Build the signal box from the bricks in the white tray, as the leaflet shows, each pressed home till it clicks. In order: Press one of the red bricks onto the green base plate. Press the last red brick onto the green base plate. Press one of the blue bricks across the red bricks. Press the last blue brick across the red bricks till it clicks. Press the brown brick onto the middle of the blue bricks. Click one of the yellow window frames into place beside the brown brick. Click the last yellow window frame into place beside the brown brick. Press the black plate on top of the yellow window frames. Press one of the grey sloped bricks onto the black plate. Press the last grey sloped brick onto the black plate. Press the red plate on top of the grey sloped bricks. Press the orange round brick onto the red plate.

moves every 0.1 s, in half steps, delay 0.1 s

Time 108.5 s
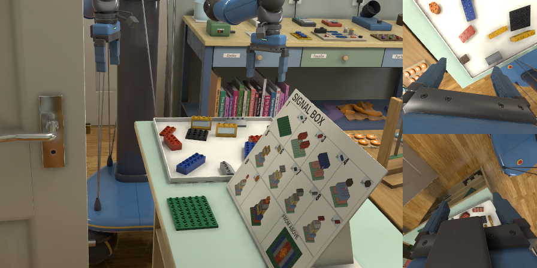C524 R433626636505600492522507597094e400594710 L551626635503599486417510555094e515589712

hold
B500499502
B501496507
B501491515
B502487523
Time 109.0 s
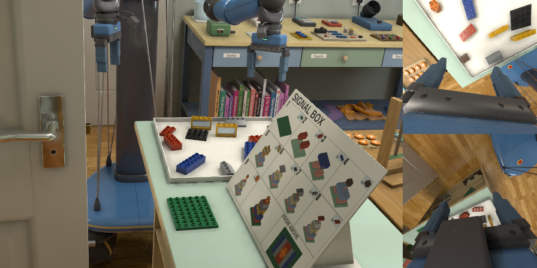C524 R434626636505600492521507598094e400594710 L552626636503599486416510554094e515589712

B503483530
B503479536
B504475543
B505472549
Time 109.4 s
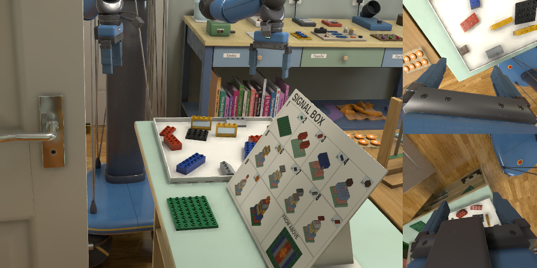C524 R438626633506600493511507599094e396594703 L555626644504599486411510545094e511589716

B506470555
B506467560
B507464565
B507461570
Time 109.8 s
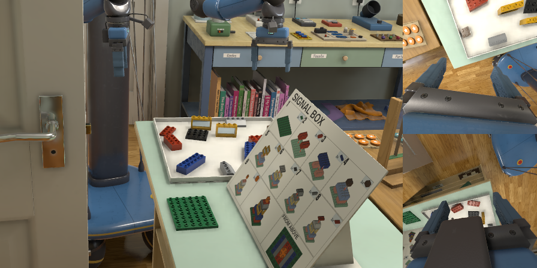C524 R445626628507600494493507600094e392594691 L558626660506599487405510529094e503589722

B508459573
B509457576
B509456578
B509456580
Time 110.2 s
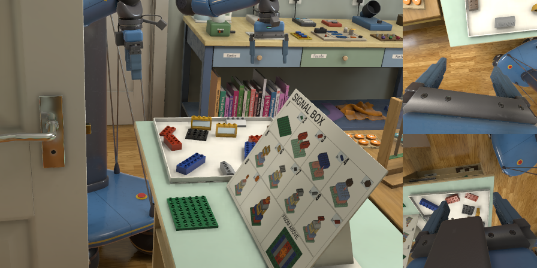C524 R455626624508600495471507595094e389593673 L558626681509599489401510506094e490589729

B509455581
B509455581
B509455581
B509456580
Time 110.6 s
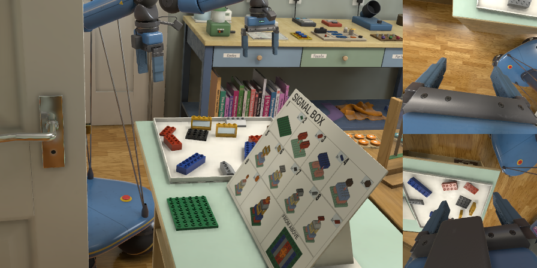C524 R468626622509600498448507585094e391594653 L553626703512599492402510481094e475589732

B509457578
B509458575
B508459572
B507462569
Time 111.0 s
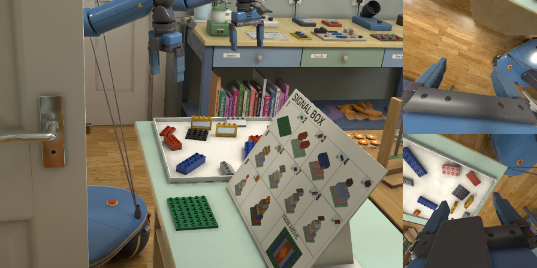C524 R480626623509600500429507570094e398593635 L543626722513599495410510458094e460589732

B507465564
B506467559
B505470554
B505473548
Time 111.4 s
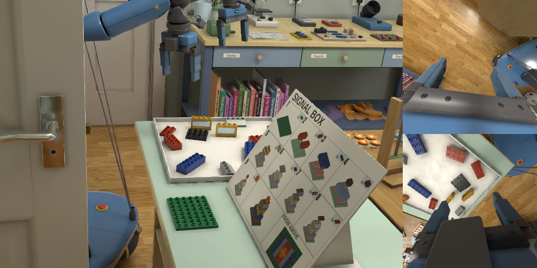C524 R489626626509600502417507555094e407593621 L531626736514599497420510441094e448589729

B504476542
B503480535
B502484528
B502488521
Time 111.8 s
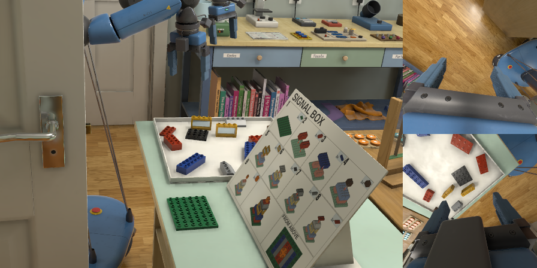C524 R494626629509600503410507544094e414594613 L523626743514599499427510432094e440589726

B501493514
B500497507
hold
hold
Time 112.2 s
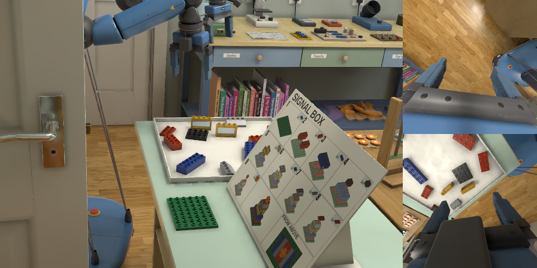C524 R496626630509600503409507541094e417593611 L520626745514599500430510429094e438589724

hold
hold
R515502493499496498460
R529506486500488496460
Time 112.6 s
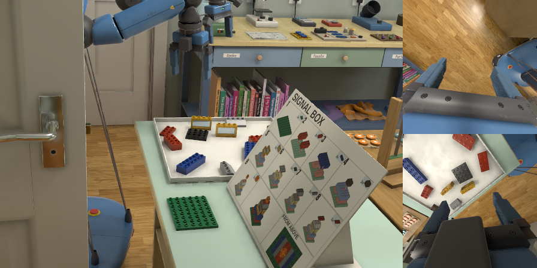C524 R496626630509600503409507540094e417594611 L520626745514599500430510429094e438589724

R543510482499472491460
R554512480499456487466
R558512479495444482500
R555514479493436478500
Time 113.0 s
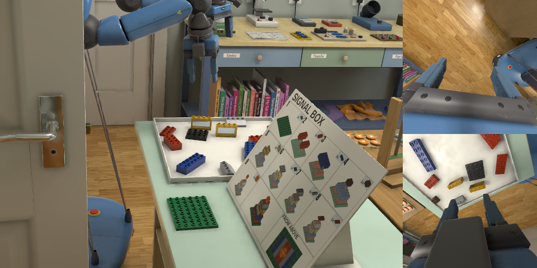C524 R507628626516599505402515515050e421593611 L520626745514599500430510429094e438589724

R552514481489432476500
R549514483488432474500
R547516484486434474500
R545516485483436473500
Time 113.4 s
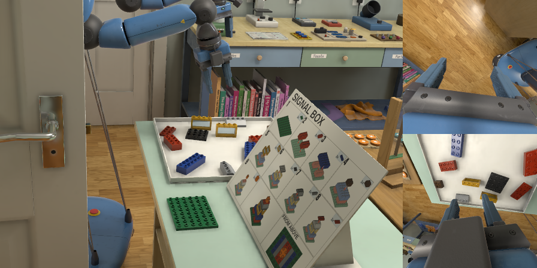C524 R518632622530595509412531464050e423593610 L520626745514599500430510429094e438589724

R544518486481436474500
R545520488478436474500
R545522488474438471500
R543526489472438471500
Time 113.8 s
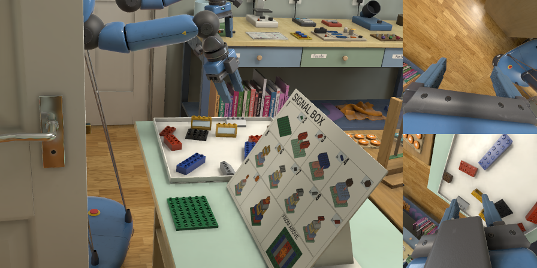C524 R529636619543589513448537423050e424592609 L520626745514599500430510429094e438589724

R543530489472440471500
R544534491470442472500
R548542493467444471500
R550552492466448469500
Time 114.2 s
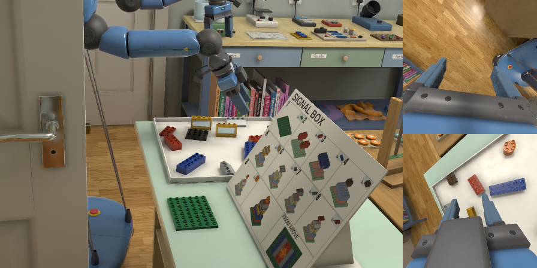C524 R539644617556581517496523403050e426592608 L520626745514599500430510429094e438589724

R544560495472458475500
R539562501478468481500
R528552503486482490500
R515538502493494497500
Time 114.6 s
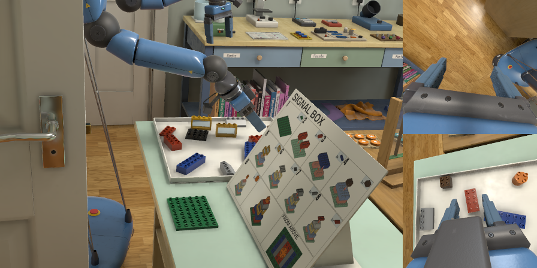C524 R548657616564575519527502404050e433590608 L520626745514599500430510429094e438589724

R507518503
R501504502
hold
hold
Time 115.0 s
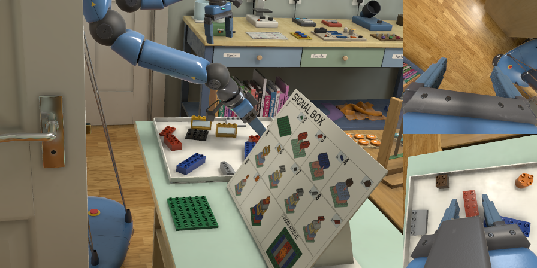C524 R550661617564575519528500404050e438589608 L520626745514599500430510429094e438589724

R501506502
R505514504502498499500
R509520504
R511522502
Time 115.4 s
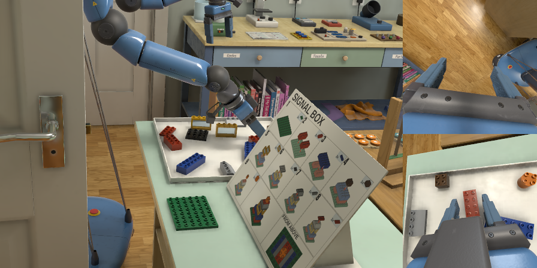C524 R551663617564574520529501404050e439588608 L520626745514599500430510429094e438589724

R507520503
R504514502500500500460
R501508502500500500460
R501504502500500500460
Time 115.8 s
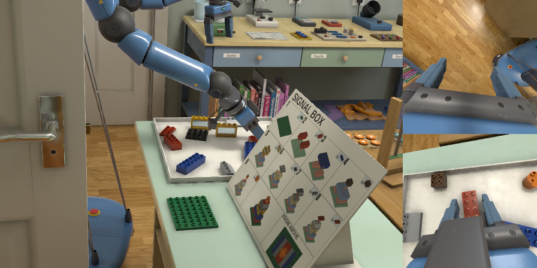C524 R552667618564574520529501404050e444586608 L520626745514599500430510429094e438589724

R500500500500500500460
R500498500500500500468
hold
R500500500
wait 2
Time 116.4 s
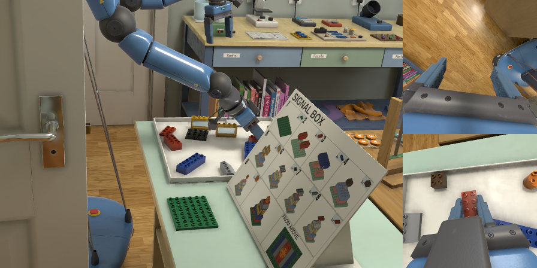C524 R552667618564574520529501404030e444586608 L520626745514599500430510429094e438589724

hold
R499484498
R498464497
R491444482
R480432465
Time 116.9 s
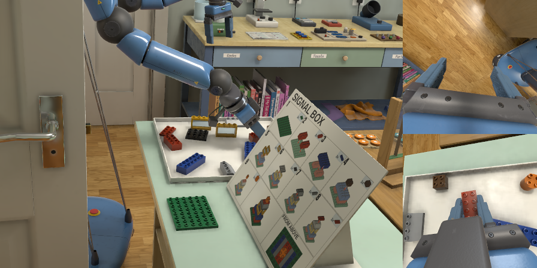C524 R552663617564574520529501404030e442587608 L520626745514599500430510429094e438589724

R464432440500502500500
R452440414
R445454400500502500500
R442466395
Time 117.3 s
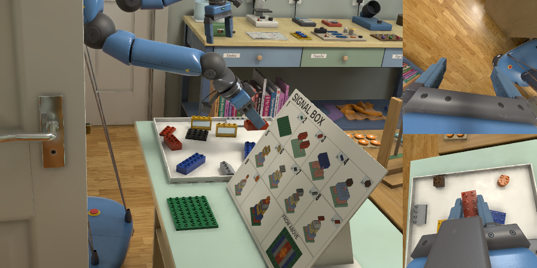C524 R545649604564574519528500404031e429591605 L520626745514599500430510429094e438589724

R441478393500502500500
R440486391
R440492391500502500500
R439496390
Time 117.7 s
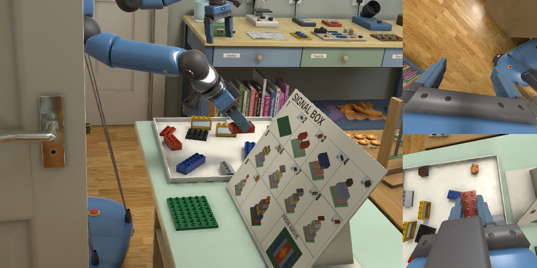C524 R532643581564574518527501404030e421593602 L520626745514599500430510429094e438589724

R439504390500502500500
R441510388500504500500
R442516390
R441524393498502501500
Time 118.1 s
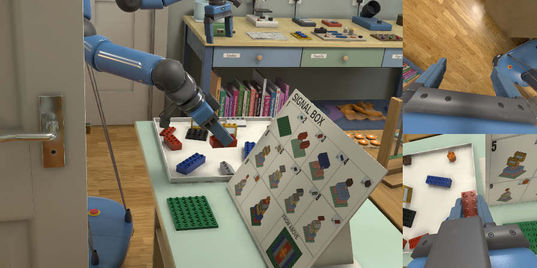C524 R519643556565574517525501403030e420592597 L520626745514599500430510429094e438589724

R442534395
R445544400500502500500
R455556419500504500500
R467562441
